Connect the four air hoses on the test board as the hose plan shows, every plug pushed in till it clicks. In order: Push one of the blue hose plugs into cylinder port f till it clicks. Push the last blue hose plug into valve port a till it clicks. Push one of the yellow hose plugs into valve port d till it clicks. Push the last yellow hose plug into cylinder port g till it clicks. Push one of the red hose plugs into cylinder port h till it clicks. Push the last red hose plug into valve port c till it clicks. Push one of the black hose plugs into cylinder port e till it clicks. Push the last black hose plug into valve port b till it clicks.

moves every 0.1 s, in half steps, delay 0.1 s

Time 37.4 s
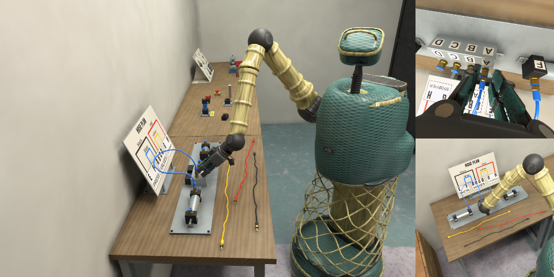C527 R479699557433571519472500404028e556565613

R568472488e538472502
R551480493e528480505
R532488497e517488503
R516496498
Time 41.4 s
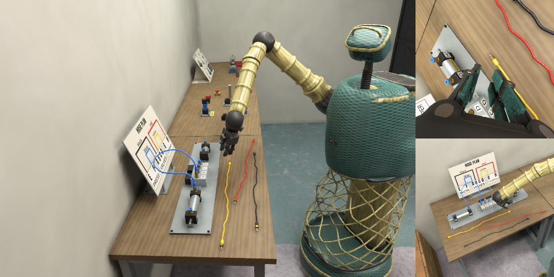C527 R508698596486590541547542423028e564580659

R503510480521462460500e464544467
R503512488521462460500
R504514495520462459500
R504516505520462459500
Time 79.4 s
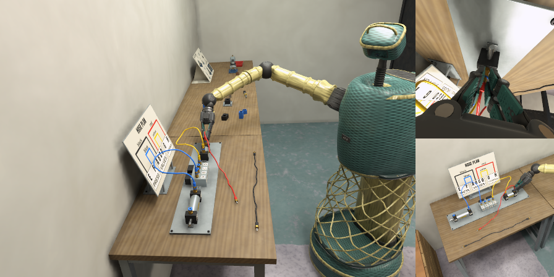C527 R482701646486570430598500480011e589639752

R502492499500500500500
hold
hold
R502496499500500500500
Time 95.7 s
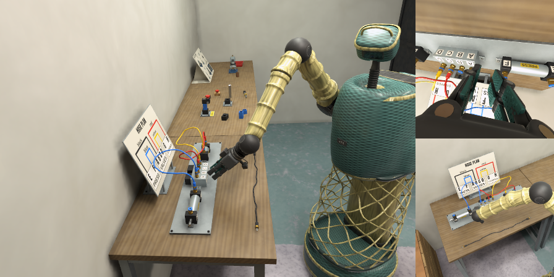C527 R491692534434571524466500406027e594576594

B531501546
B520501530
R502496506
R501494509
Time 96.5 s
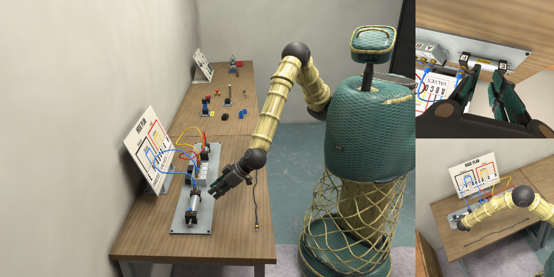C527 R491692506432571516477500403027e586576573

hold
hold
hold
R506500498496504498500
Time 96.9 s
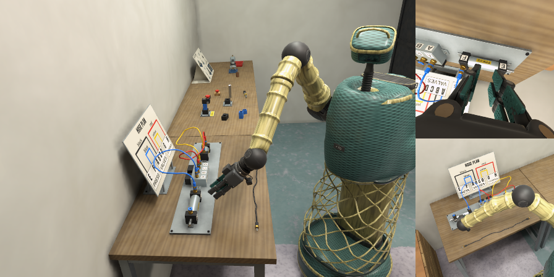C527 R491692506432571516477500403027e586576573

R513502498490508493500
R523504498482514488500
R532508497474520481500
R543508494466526477500e466488549
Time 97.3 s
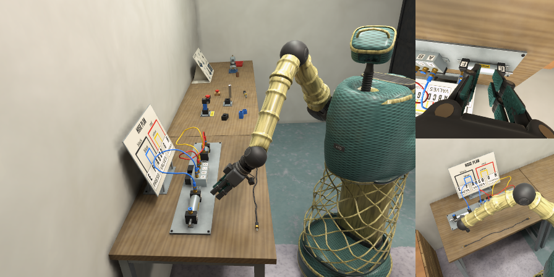C527 R496693505439578513467490406027e583574577

R549510492461530474500
R551512493459532470500
R551510493459532470500
R551510493459532470500e461494562
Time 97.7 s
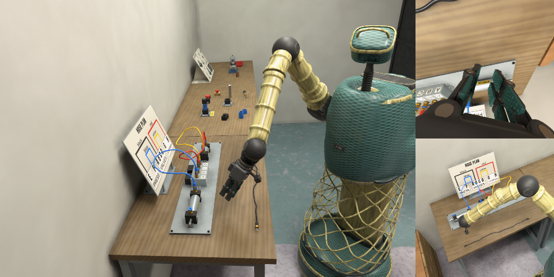C527 R505695503455589502446475420027e578572586

R553510491459532470523e461496565
R550510491459532470500
R550510491459532470500
R551510493459530470500
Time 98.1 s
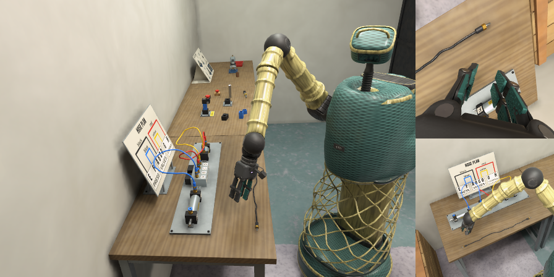C527 R516697502473595483423468444050e572570598

R551508493459532470500
R550508491459532470500e470504554
R549510489459530470500
R542514487459530470500e479508532
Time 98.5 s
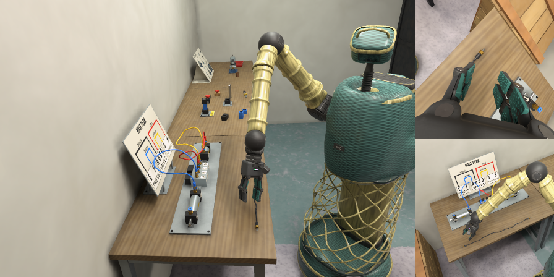C527 R528699499487589457406475478050e565570611

R533518484460532472500e480512520
R522526476461530474500e458530518
R512532472464528474500
R499534471470522479500
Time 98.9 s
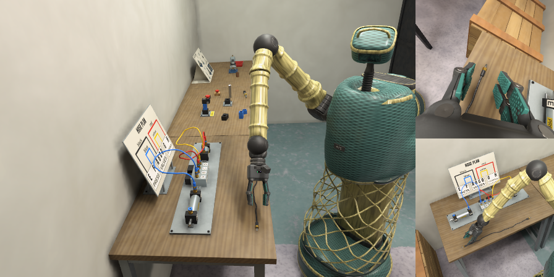C527 R533703495491578438401490502050e561573614

R497532472478516486500
R499524478488508494500
R501516484496504498500
R500508493
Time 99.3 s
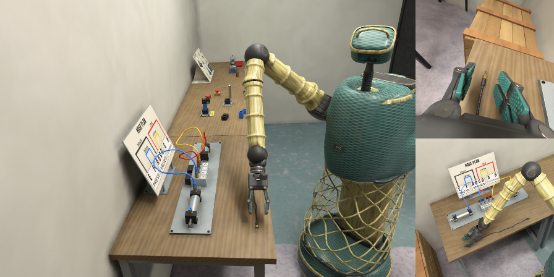C527 R533709490490570429401500513050e551583614

hold
hold
hold
R498506497499498498488
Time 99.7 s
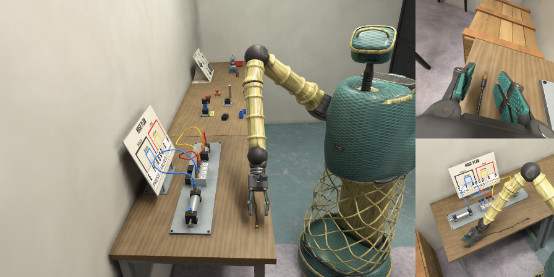C527 R533710489490570429401500513050e551583613

R494514492
R491524487
R493528483
R494528485
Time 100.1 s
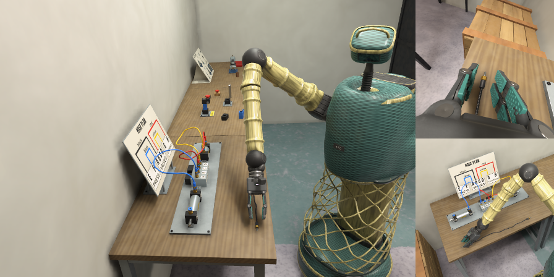C527 R531714487491570429401501513038e548587613

R495524489
R497516492
R502510496
hold
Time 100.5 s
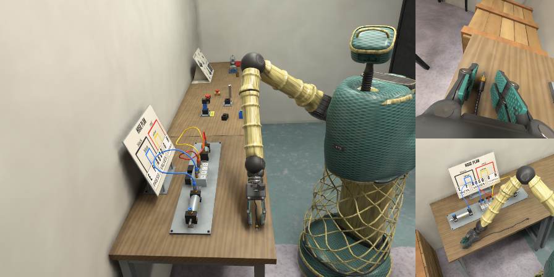C527 R530718485491569429401501513038e546591609

hold
R502502499500500500462
hold
hold
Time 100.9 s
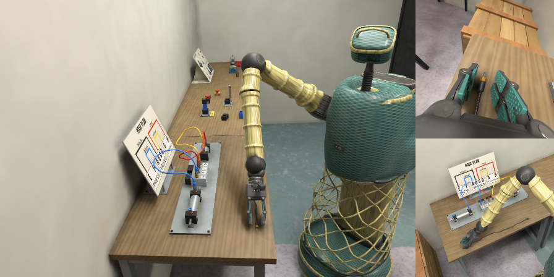C527 R530718485491569428401500513023e546591609

hold
R500502500
hold
hold
hold
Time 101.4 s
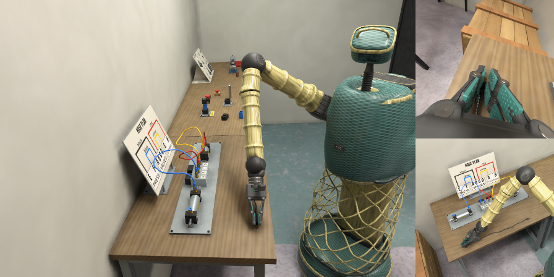C527 R530718485491569428401500513011e546591609

R500492500
R498482501503498500500
R491464501511494505500
R481452501520490508500
R467444502533486511500
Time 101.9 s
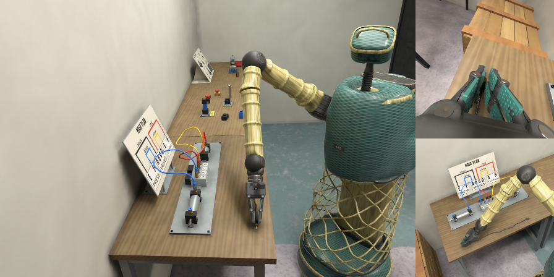C527 R529715485492571430401499511011e548588609

R455444503542482514500e566448455
R445446505551478515500e564462444
R439450507554478517500e557478435
R436456507554478520500e548494426
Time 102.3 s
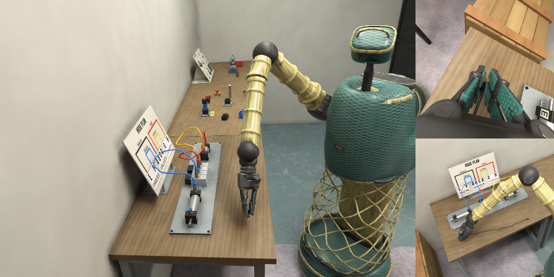C527 R519702487492590457401488492011e563577598

R430464506554476520500e540510419
R426474507553476519500e529528413
R423482506554476520500e522542410
R420486506554476520500
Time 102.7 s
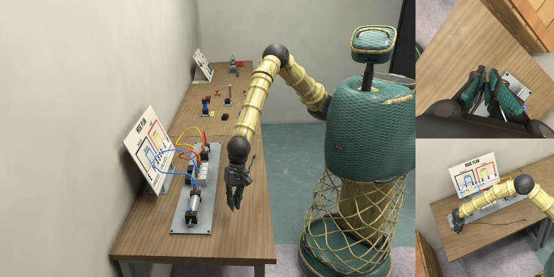C527 R505695488485598488406482472011e568580586

R419488507554476520500
R416488506554476520500
R417488505554476520500
R422492504553476519500
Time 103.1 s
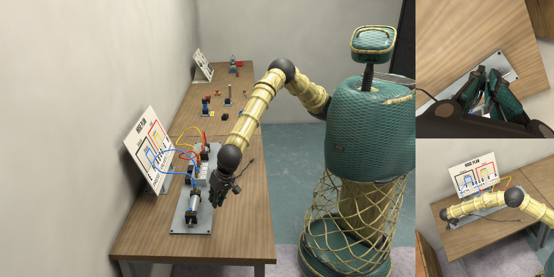C527 R486691490470592526416487446011e571597563

R427496505548478519500
R440502506539482516500
R452508505528486512500e489560468
R468510503515492507500
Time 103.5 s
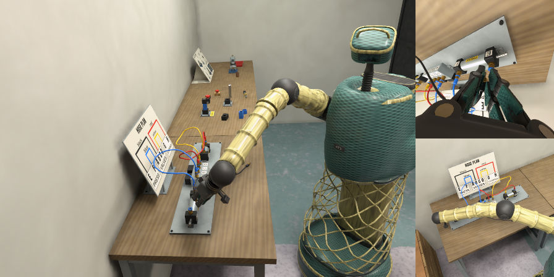C527 R472690491455576547426498433011e570613553

R480510502507496503500
hold
hold
hold
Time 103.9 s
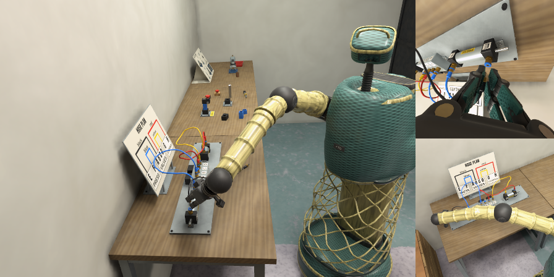C527 R468692491453573550428500431011e569616552

hold
hold
hold
hold
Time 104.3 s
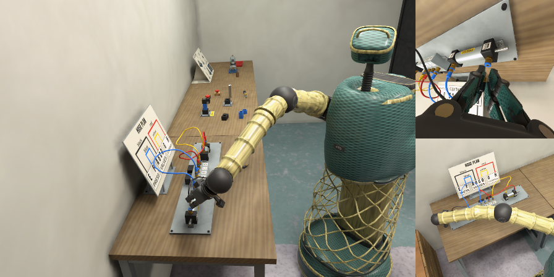C527 R468692491453573550428500431011e569616552

hold
R500504500
R500510500501500502500
R499518498
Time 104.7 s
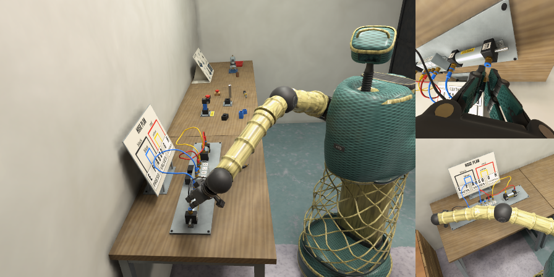C527 R468692492453573550428500431011e569616551

R499520498
R500520500
R500518500
R500520500
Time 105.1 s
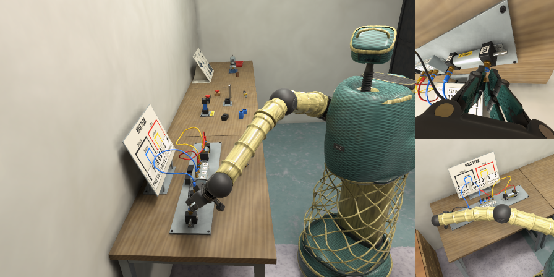C527 R467696491452572550428500431011e569618551

R500522500499500498500
R500524500
R500530500496500495500
R500532500
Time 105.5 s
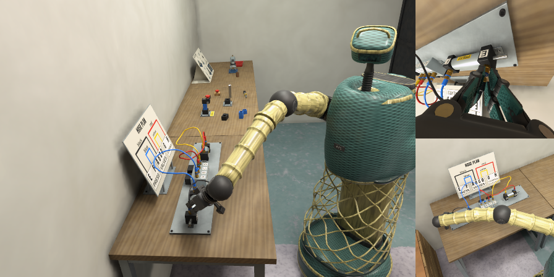C527 R467699491452572550428500431011e569620550

R500542500495500494500
R500546500
R500546500496500491500
R500546500
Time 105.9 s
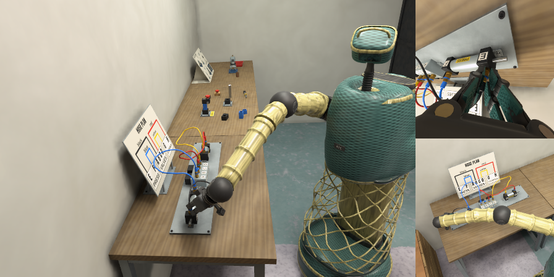C527 R467701491452572550428499431011e568621549

hold
hold
hold
R500532500495500494500
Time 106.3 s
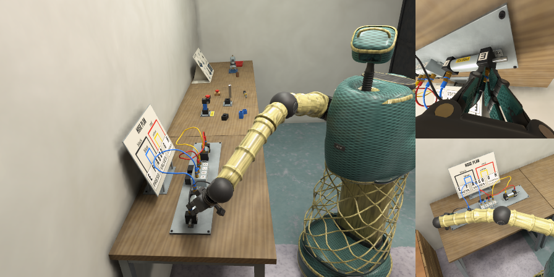C527 R467701491451572550428500431011e568622549

R500520500496500495500
R500508500499500496500
R500498500502500499500
R500496500
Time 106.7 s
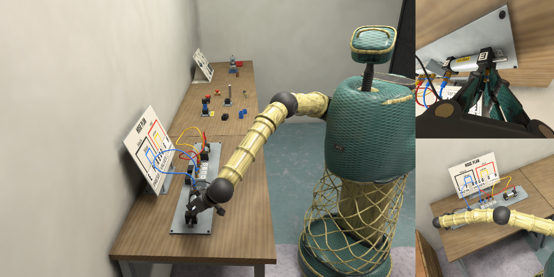C527 R467701491452571551428501431011e569621549

R500494500
hold
hold
hold
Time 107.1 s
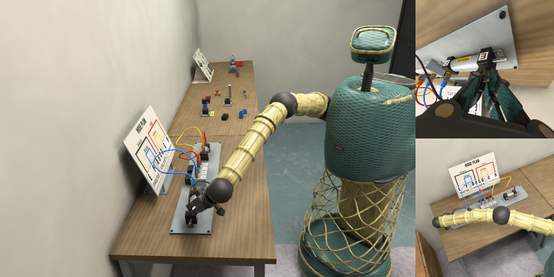C527 R467701491452572551428501431011e569621549

R500498500
R500500500500500500516
hold
hold
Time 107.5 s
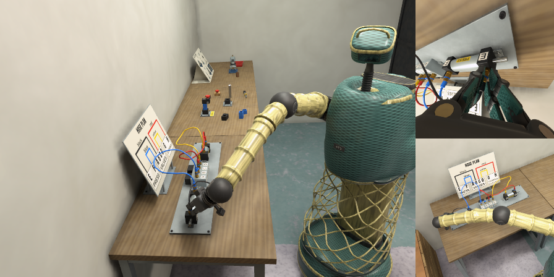C527 R467701491452572551428501431018e569621549

R503504500
Re494500505
hold
hold
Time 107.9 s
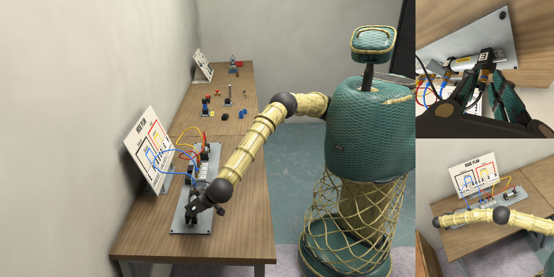C527 R467701491452572551428501431027e568621550

hold
hold
hold
hold
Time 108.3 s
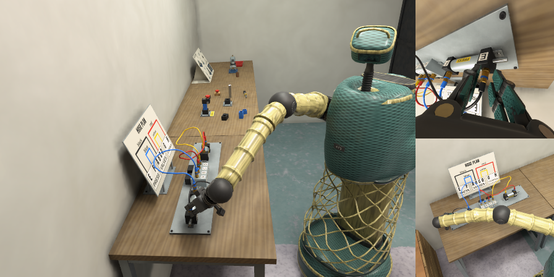C527 R467701491452572551428501431027e568621550

hold
hold
hold
hold
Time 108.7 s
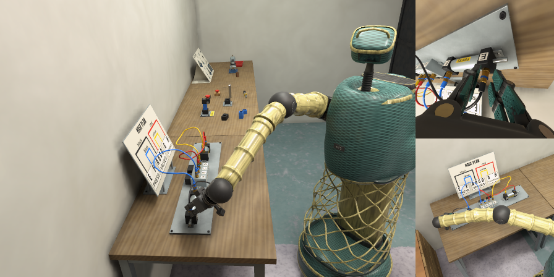C527 R467701491452572551428501431027e568621550

hold
hold
hold
hold
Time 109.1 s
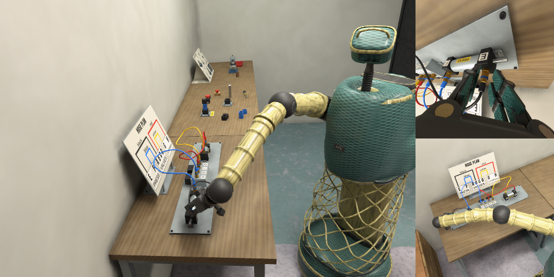C527 R467701491452572551428501431027e568621550

hold
R505494494
R513488488499500498523
R530476481498496494500
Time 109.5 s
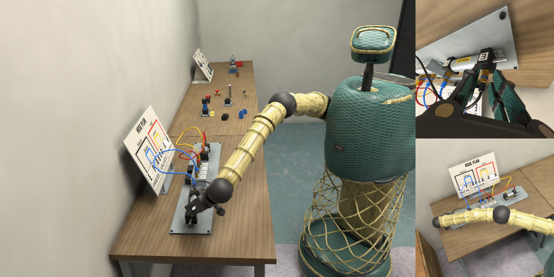C527 R468700490452572551428501431027e569621550

R546464479499490486500e501462519
R564452483498484477500e497440534
R571450496498480470517e502426543
R568460520499476464500e496418560
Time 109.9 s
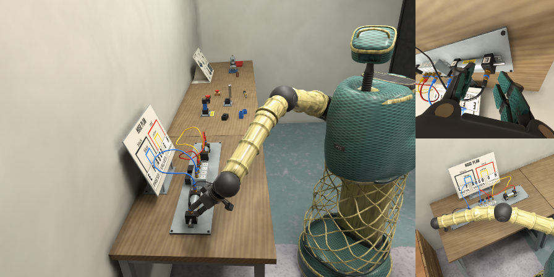C527 R479693487458578546435509425054e570608555

R560472546498474460500e483418579
R546488578497472458500e468420602
R535502600497472458500e456432618
R532508613498472457500e448446623
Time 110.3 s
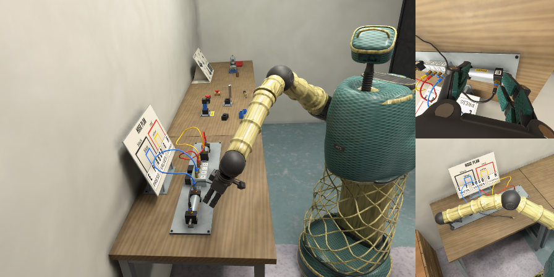C527 R490688496470587539453522414067e567595569

R529510615498474457500e445462626
R527510616498474457500e443476627
R528510618498472457500e445488626
R528512618498472457500e448498623
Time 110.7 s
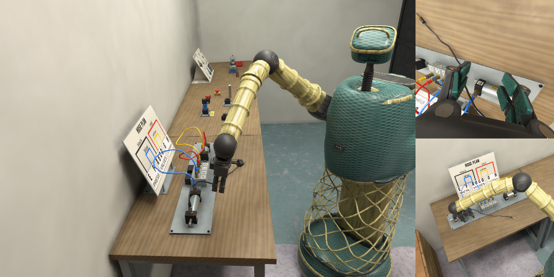C527 R497690523493594533484531406067e554585603

R529510615500474458500e452508621
R528512618500474458500
R526512619498472457500
R528510618500472456500e463528610
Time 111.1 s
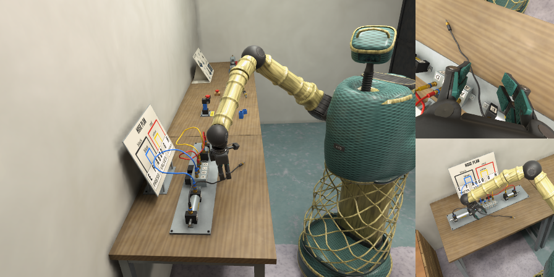C527 R503692548515594532513530406067e545586628

R529510619500472456500e467532605
R529512619500472458500e472534601
R528512618500472458500e477534595
R529514612500472458500e480538586
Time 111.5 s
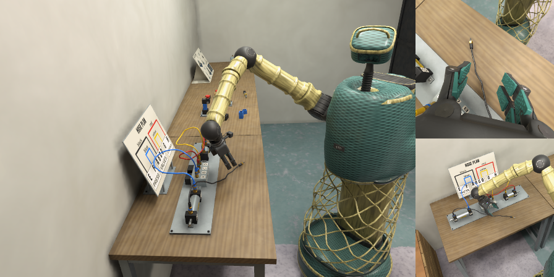C527 R510694573535586536540521411067e539593650

R529518602501474460500e482540574
R530528587500476463500
R532536568501480470500
R531542547501486477500
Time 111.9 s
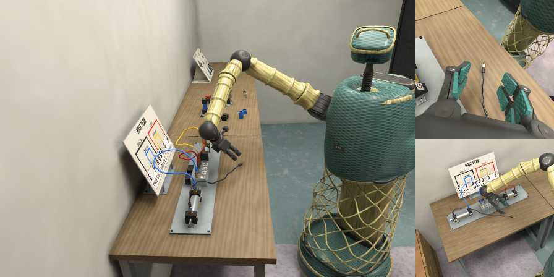C527 R516699593550575543560506420067e536601663

R527540530501490484500
R517530517e490520510
R511518509500498497500
R506508505
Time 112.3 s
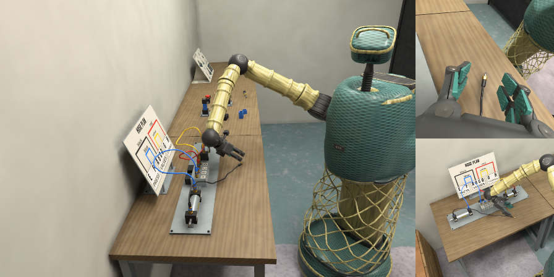C527 R521706599554570547565500424067e534604665

R503502500
hold
hold
hold
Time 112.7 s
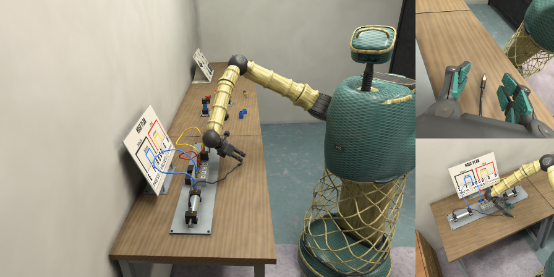C527 R521707599554570547565500424067e534605666

hold
hold
hold
hold
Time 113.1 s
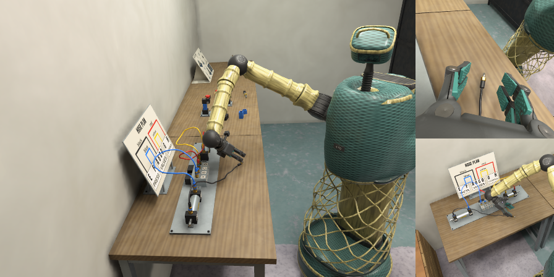C527 R521707599554570547565500424067e534605666

hold
hold
hold
hold
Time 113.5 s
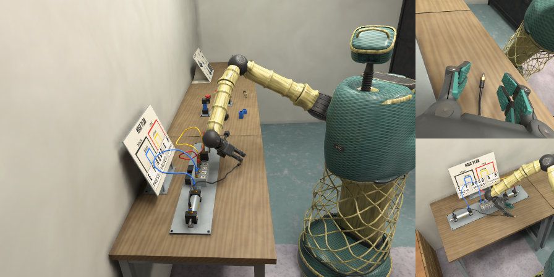C527 R521707599554570547565500424067e534605666

hold
hold
hold
hold
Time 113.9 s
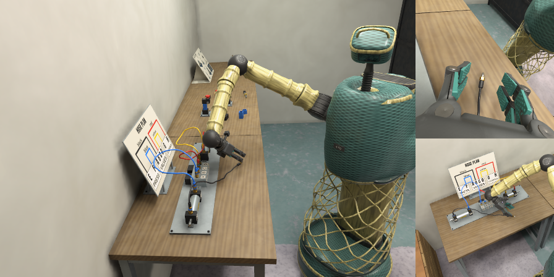C527 R521707599554570547565500424067e534605666

hold
hold
hold
hold
